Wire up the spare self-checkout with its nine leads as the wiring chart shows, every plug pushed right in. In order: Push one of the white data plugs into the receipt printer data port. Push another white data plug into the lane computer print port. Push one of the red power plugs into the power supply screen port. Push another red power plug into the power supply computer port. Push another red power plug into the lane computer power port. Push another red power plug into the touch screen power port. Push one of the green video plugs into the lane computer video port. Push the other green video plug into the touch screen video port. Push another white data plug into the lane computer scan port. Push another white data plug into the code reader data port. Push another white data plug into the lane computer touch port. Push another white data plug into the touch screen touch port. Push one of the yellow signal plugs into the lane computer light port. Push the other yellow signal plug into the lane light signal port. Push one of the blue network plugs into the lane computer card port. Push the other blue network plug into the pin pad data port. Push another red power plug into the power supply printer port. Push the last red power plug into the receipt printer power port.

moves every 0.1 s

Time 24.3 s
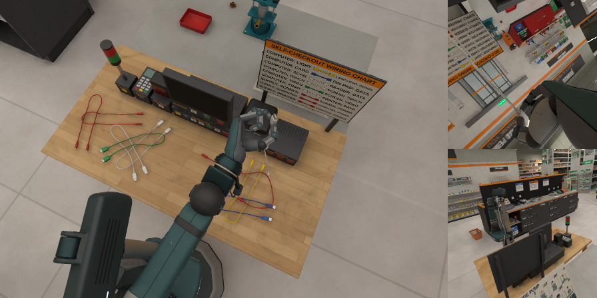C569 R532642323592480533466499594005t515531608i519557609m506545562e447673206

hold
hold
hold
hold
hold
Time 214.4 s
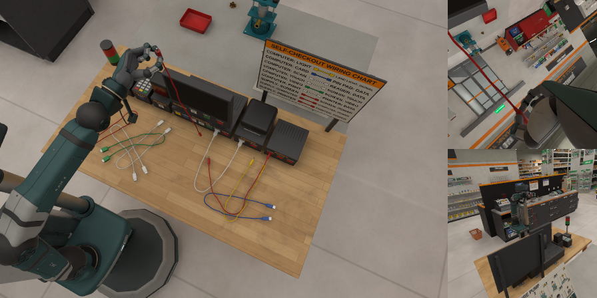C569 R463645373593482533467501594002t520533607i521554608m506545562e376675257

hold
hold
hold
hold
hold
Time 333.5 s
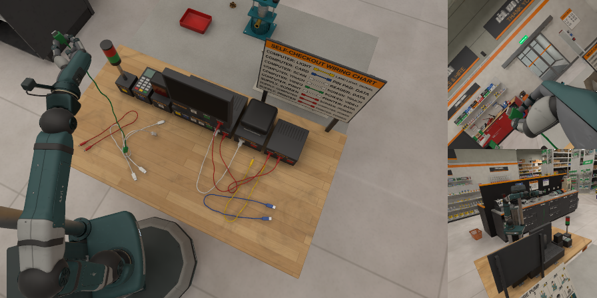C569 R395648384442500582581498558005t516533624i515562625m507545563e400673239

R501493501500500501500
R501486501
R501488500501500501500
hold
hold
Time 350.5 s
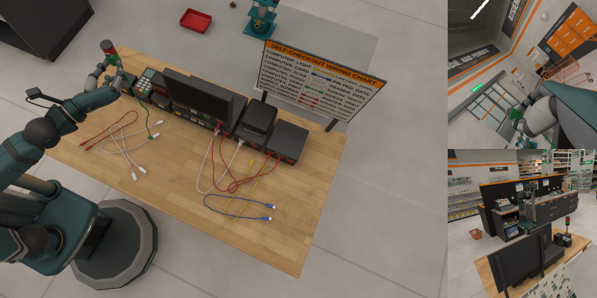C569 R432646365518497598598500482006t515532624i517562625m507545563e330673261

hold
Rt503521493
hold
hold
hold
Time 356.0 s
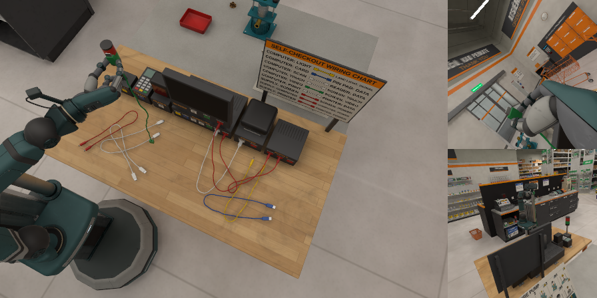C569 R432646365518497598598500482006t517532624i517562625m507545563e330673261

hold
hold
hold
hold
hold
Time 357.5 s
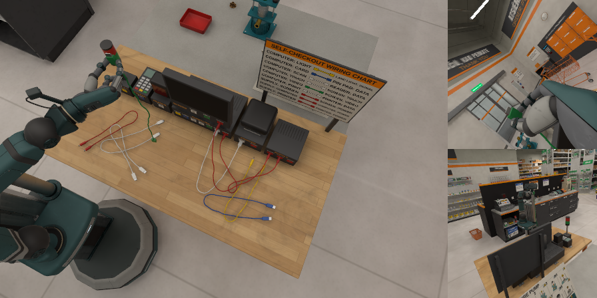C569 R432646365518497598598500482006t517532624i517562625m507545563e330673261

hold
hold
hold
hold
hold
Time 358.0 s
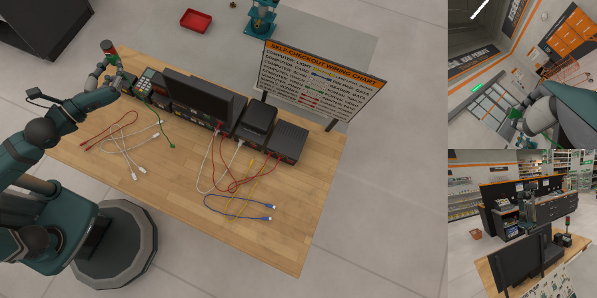C569 R432646365518497598598500482006t517532624i517562625m507545563e330673261

hold
hold
hold
hold
hold
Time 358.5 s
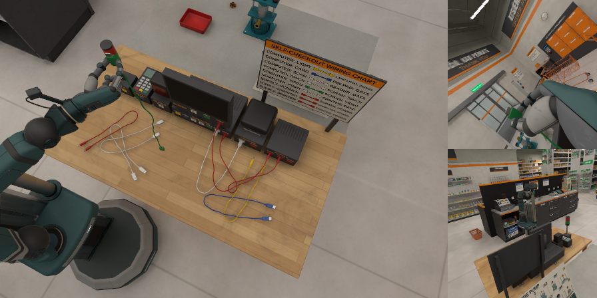C569 R432646365518497598598500482006t517532624i517562625m507545563e330673261

hold
hold
hold
hold
hold
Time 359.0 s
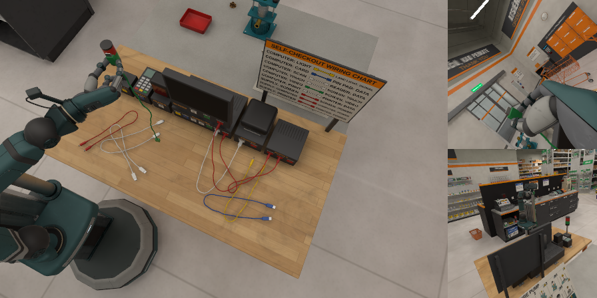C569 R432646365518497598598500482006t517532624i517562625m507545563e330673261

hold
hold
hold
hold
hold
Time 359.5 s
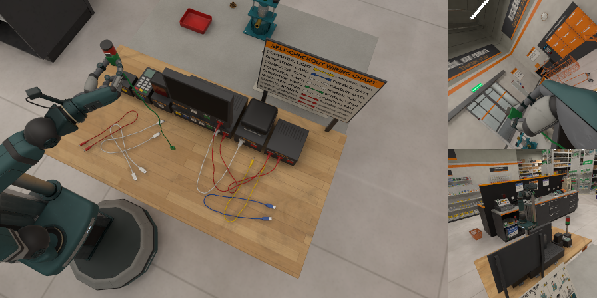C569 R432646365518497598598500482006t517532624i517562625m507545563e330673261

hold
hold
hold
hold
hold
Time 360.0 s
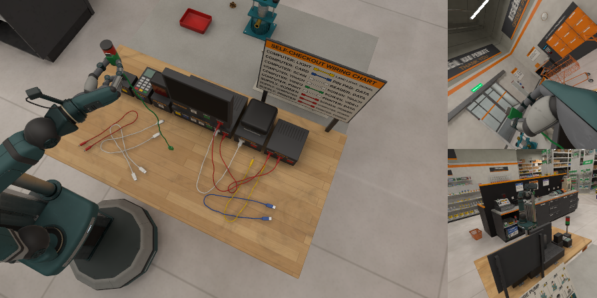C569 R432646365518497598598500482006t517532624i517562625m507545563e330673261

hold
hold
hold
hold
hold
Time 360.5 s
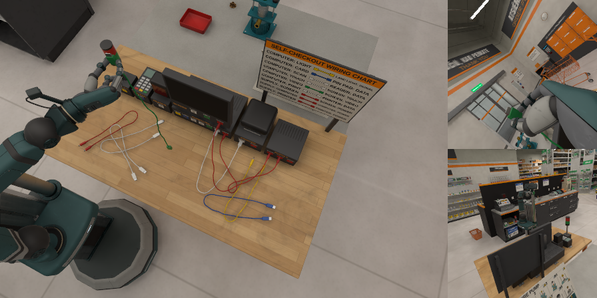C569 R432646365518497598598500482006t517532624i517562625m507545563e330673261

hold
hold
hold
hold
hold
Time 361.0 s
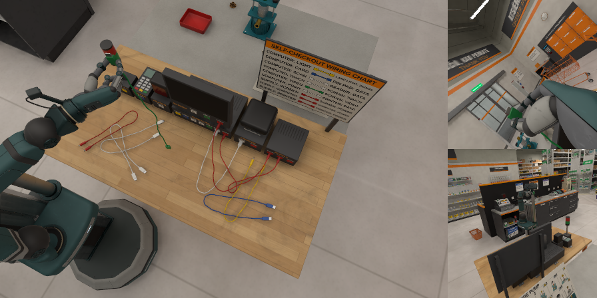C569 R432646365518497598598500482006t517532624i517562625m507545563e330673261

hold
hold
hold
hold
hold
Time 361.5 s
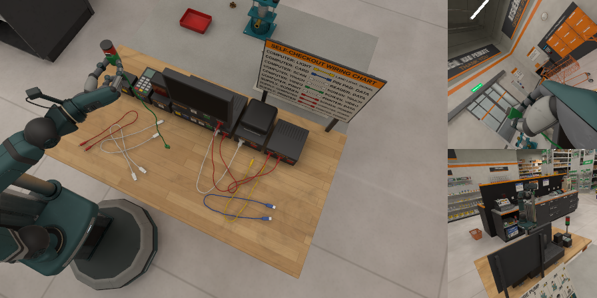C569 R432646365518497598598500482006t517532624i517562625m507545563e330673261

hold
hold
hold
R502508496500501500500
R505518492500502500500
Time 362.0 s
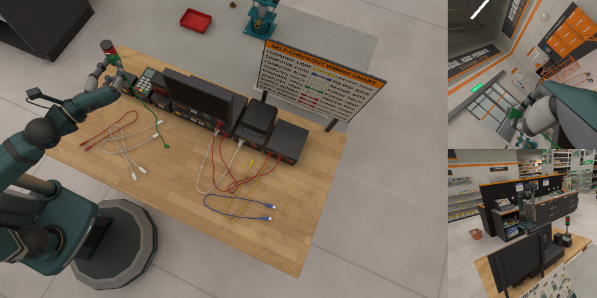C569 R432647364519497598598500481006t517532624i517562625m507545563e330673261

R510528486500503500500
R514535481501505501500
R519535474501506502500
R523531468502508502500
R526525464502509503500
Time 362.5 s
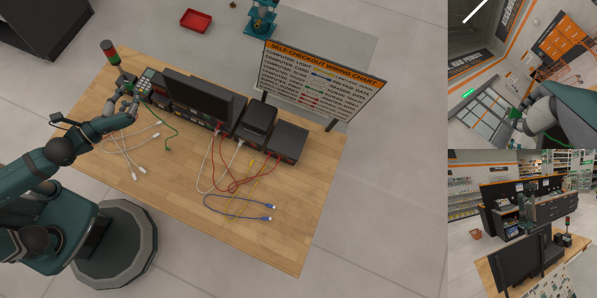C569 R440663353528495596596502472006t517532624i517562625m507545563e327673258

R527522462503509503500
R528520461503510503500
R528521461503510503500
R528524463503509504500
R526528465503509504500
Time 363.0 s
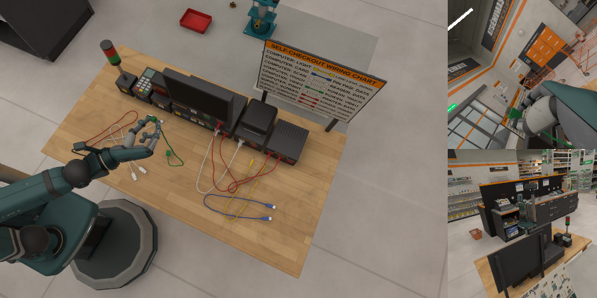C569 R454675335543492590590510458006t517532624i517562625m507545563e327673259

R524533467503508503500
R521538470502507503500
R519542474502506503500
R517543477502505503500
R516544478502505503500
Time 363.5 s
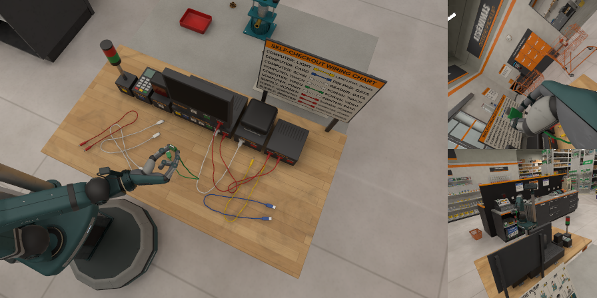C569 R465694321554491584584516448006t517532624i517562625m507545563e333673262

R515545479502505503500
R515545479502505503500
R515545479502505503500
R514544479502505503500
R513540481502504502500
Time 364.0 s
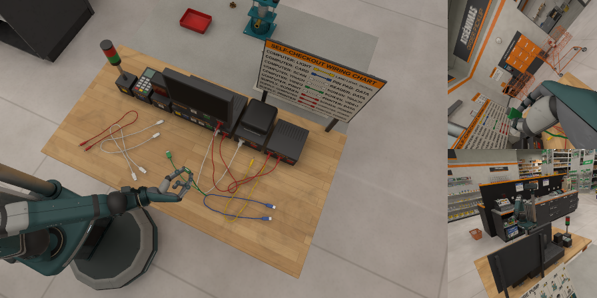C569 R473717310561491579578522442006t517532624i517562625m507545563e345674265

R511532485501503502500
R508522489501502502500
R504511493
R501503497500501500500
hold
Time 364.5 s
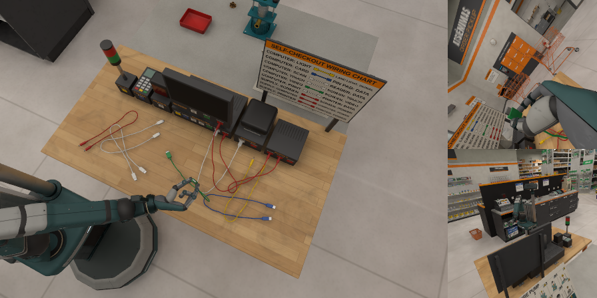C569 R476727305564491576576525439006t517532624i517562625m507545563e351676266

hold
R498503504497499499500
R497505508494498498500
R496509515490497496500
R494512520487496494500
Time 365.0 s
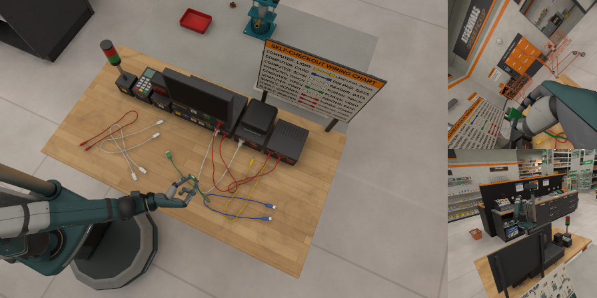C569 R475730310561497579578515440006t517532624i517562625m507545563e353676267

R493514523484495493500
R492514525483495492500
R492514525483494492500
R492514526484494492500
R492515527484494492500
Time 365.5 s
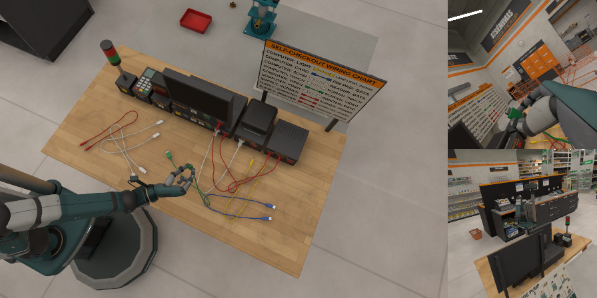C569 R471738322554513583584487447006t517532624i517562625m507545563e357678271

R492515529483494493500
R491515530483494495500
R490516532482493497500
R489517533482493498500
R490517534482492499500t501522491i502479491
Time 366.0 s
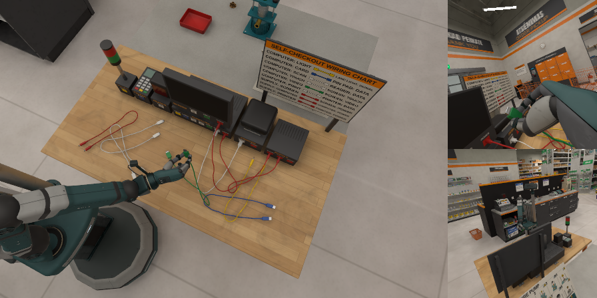C569 R466748338546536581588466465006t517532624i517562625m507545563e361680275

R490516533483492500500
R491517532483492501500
R492518528482492502500
R494519525482492502500
R496520520482493503500
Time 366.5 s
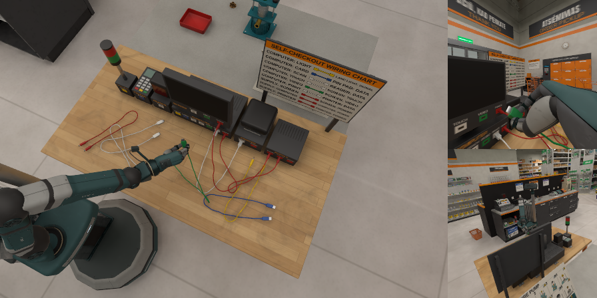C569 R462758352534561571591461489005t517533624i515562625m507545563e362681280

R497522516482493504500
R499522512482493504500
R500522510483493504500t500521492
R501523509483493505500
R502523508483493505500
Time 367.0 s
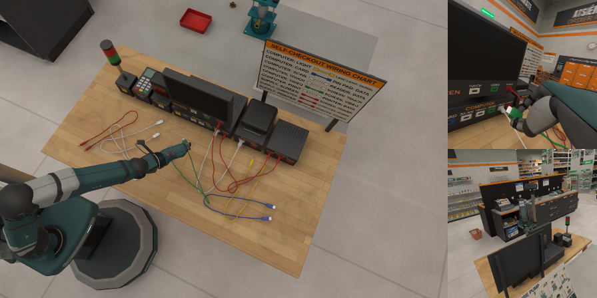C569 R462771357521583552594469512005t517533624i515562625m507545563e366684284

R502524508483492505500
R501524508483491505500
R501524509484491505500
R502524508484491505500
R502524508484490505500
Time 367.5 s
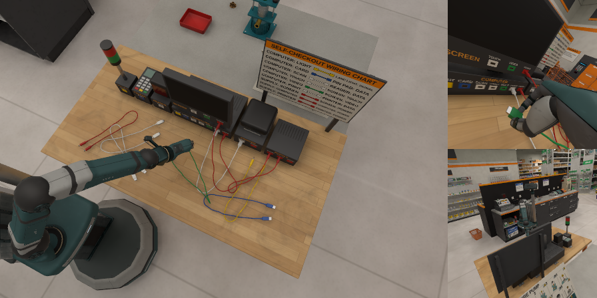C569 R462784360507596527592484534005t517533624i515562625m507545563e372690290

R502524508485490506500
R501524509485489506500
R501524509486489506500t499521492i504478491
R500522511487490508500
R498520514487491510500
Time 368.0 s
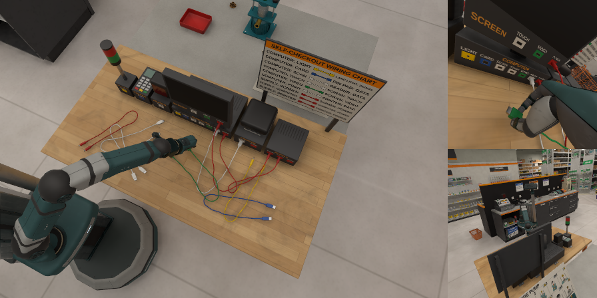C569 R462797364491600502585507553005t517533624i515562625m507545563e381700298

R495515517488494513500
R492511519489498515500
R491508519490500514500
R492507517492500512500
R494507512494500509500
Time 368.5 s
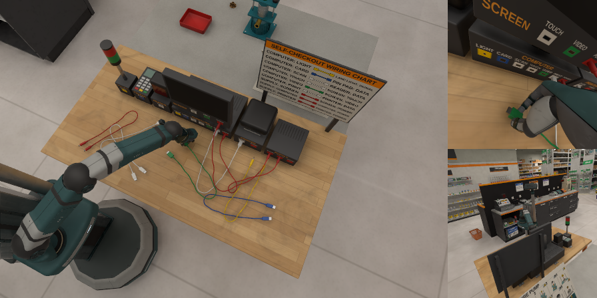C569 R457802373469594484578535552005t516533624i515562625m507545563e388715308

R496507507496500505500
hold
R500501501500500501500
R500500500
hold
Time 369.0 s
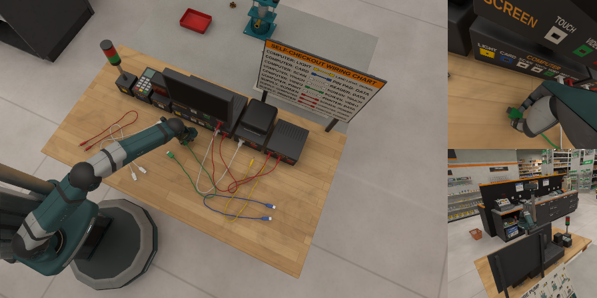C569 R457804374466592481577539551005t516533624i515562625m507545563e389721310

R500500499500500500500t499516495i503483494
Rt500505499i501494499
Rt500499500i500501500
Rt500497500i500503500
Rt500496500i500505500
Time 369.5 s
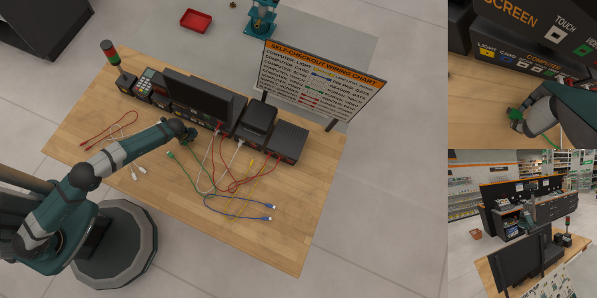C569 R457804373466592481577539551010t516530624i515565625m507545563e389720310

Rt500492500i500507500m500501504
Rt500494500m500499506
Rt499496500m500500506
Ri499504500m499500506
Rm499500506
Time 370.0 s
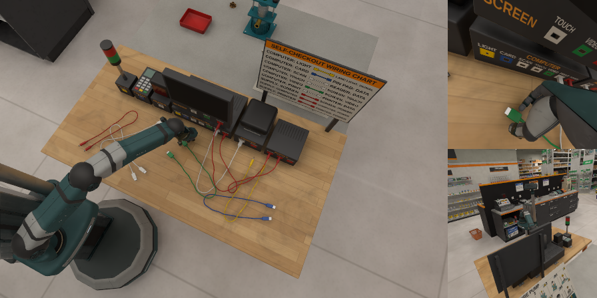C569 R457803373466592481577539551018t515524624i515569625m506544570e389720310

Rm500499504
Ri500503501m500499503
hold
Ri500503501m500500501
R500500500
R500496501
R500490501
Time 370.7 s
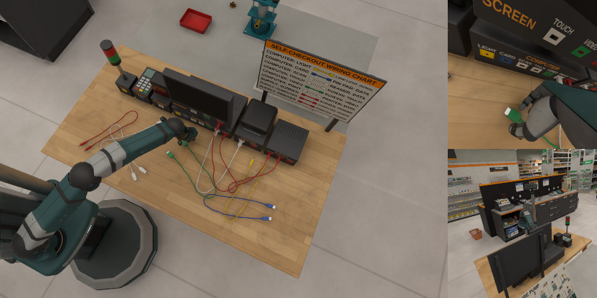C569 R457802374466592481577539551019t515523624i515572626m506543574e389720310

R500482500
R500478499i500498500
R500481499
R500486500
hold
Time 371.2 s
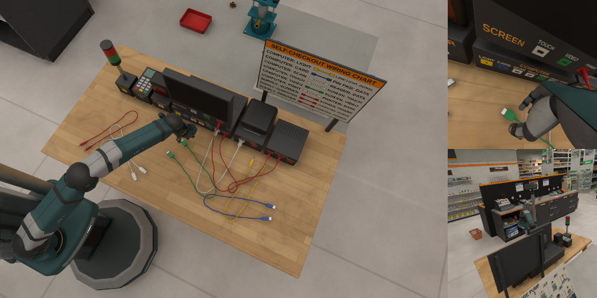C569 R457794374466592481577539551019t515523624i515571626m506543574e388717309

hold
R500500500
hold
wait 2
R500500499502500498500
R500501499503499496500
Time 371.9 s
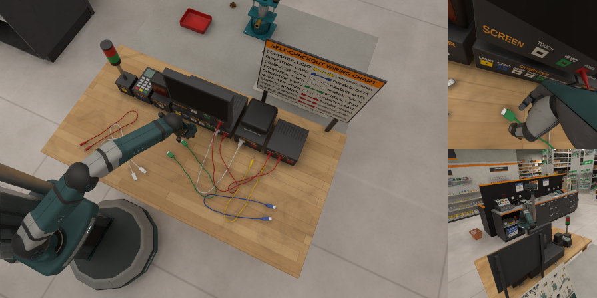C569 R457794374466592482577538551019t515523624i515571626m506543574e388717309

R501501498505498492500
R502502498507497490500
R502501497509497488500
R502502497509497487500
R502502496509497487500
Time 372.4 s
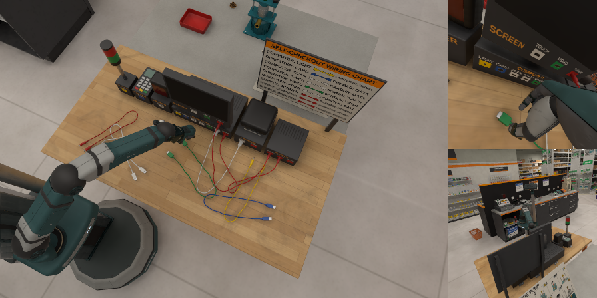C569 R458795373484598493579517558019t515523624i515571626m506543574e383706304

R502502497508497488500
R501502498506498491500
R501502499504499494500
hold
R500500499
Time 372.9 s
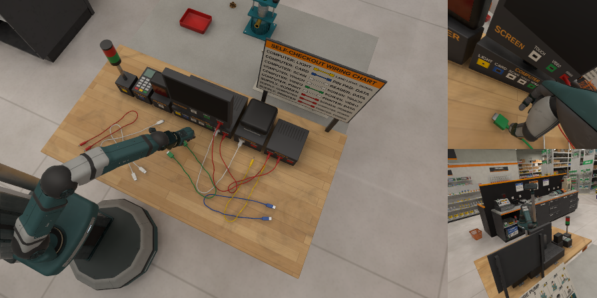C569 R460796372499600501579500561019t515523624i515571626m506543574e380702301

hold
hold
hold
R496504500500499500500
R492509500
R490512500500499500500
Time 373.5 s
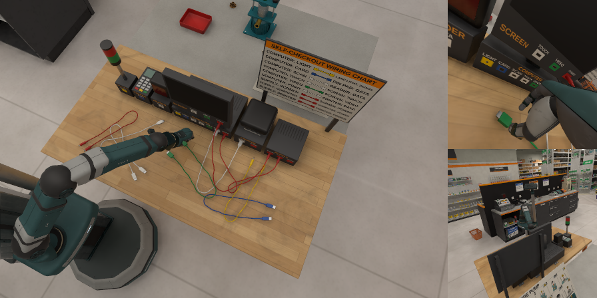C569 R458798372499600501578500562019t515523624i515571626m506543574e380701302

R492513500500499500500
R495513500
R497513500
R499512500
R499510500
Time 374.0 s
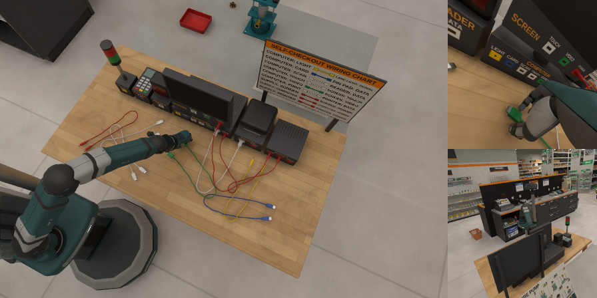C569 R456805372499600501578500563019t515523624i515571626m506543574e380703303

R500506500
hold
hold
R500502499t500504500i500494500
hold
R500501499t500504500i500494499
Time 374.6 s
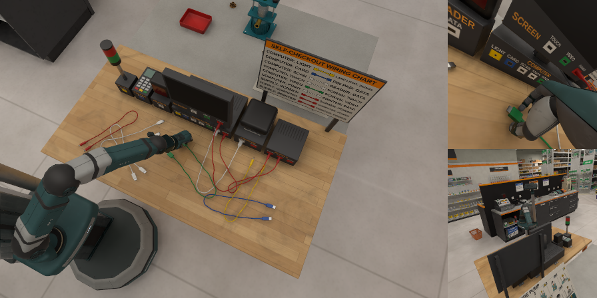C569 R456805373499600502578500563015t515526624i515568626m506543574e381703303

Rt500504500i501492499
Rt500504500
Ri500496500
Rt500501500i499500500
Rt500503499i500497499m500500499
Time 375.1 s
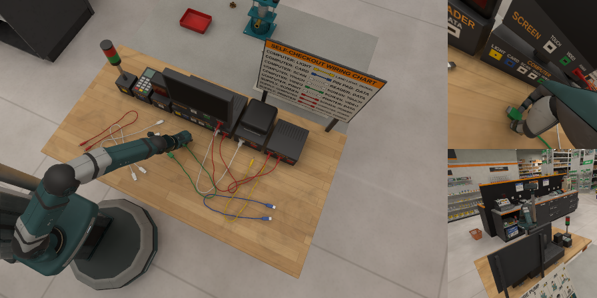C569 R456805373499600501578500563008t515529624i515562625m506543574e381703303

R500502499501502501500t500507498i501493498m500500497
R500502499503506502500t501509497i502490497
R500502498506510504500m500500497
R500502498508513505500t500509498i501490497m500500497
R501502498509515506500m500500497
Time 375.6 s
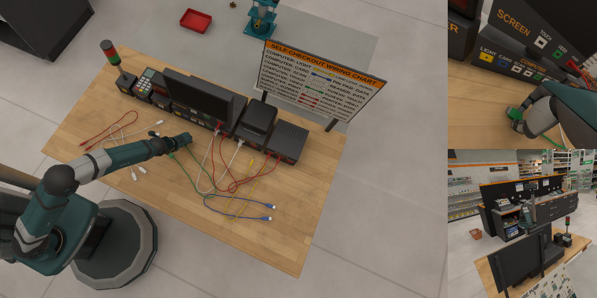C569 R456805372494599511586499550006t515531624i516561625m506544570e381703303

R501502497510516506500m500500497
R500502497511516506500t502508498m500500497
R500503498512516505500
R499503498513515504500t503508498m500500497
R499503497513515503500
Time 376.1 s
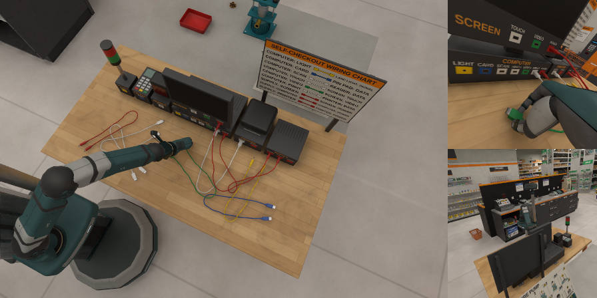C569 R456805372492594534597500525006t514531624i515561625m507544566e380702301

R499504497514514503500m500500497
R499504497515514503500
R499504498515513502500
R499504498516513501500m500501499
R499504497517512500500
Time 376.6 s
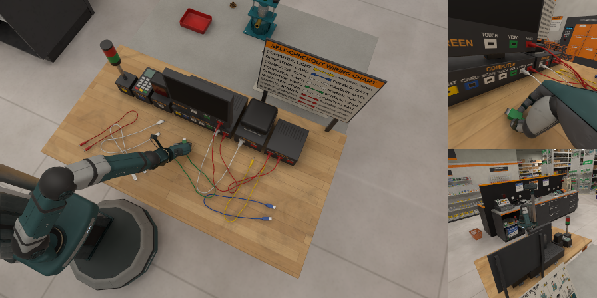C569 R456806372499581558600499502006t516531624i515561625m507544563e380701300

R499505497517511500500
R499505497517510500500
R499505498516509499500
R499504498514507499500
R499504498512505499500
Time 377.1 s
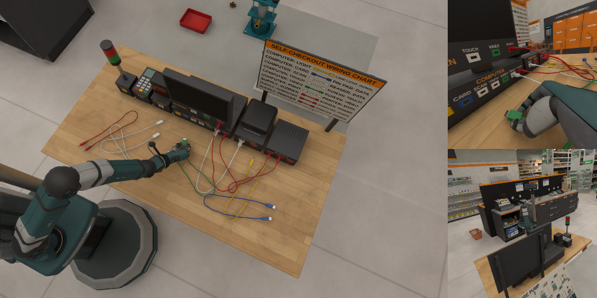C569 R455806371511562578599500487007t516531624i516561625m507545563e382703301

R499504499513505498500
R499504499514505498500
R499504499512504498500
R499503499508503499500
R499502499505501500500t499509497
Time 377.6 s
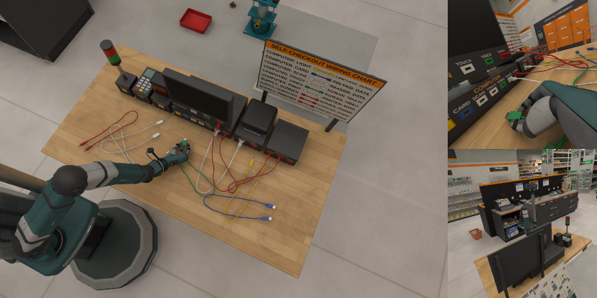C569 R455806371518546587598500480007t516531624i516561625m507545563e385708303

hold
R500501500500500500500
hold
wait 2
Rt499507499i501493498
Rt500502500i501498500
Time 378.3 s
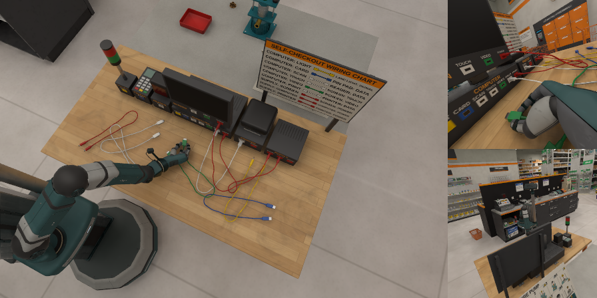C569 R455806371518545587598500480007t516530624i516561625m507545563e385708304

Rt500499500i500501500
hold
hold
hold
hold
Rt500509498i501492498m500499510
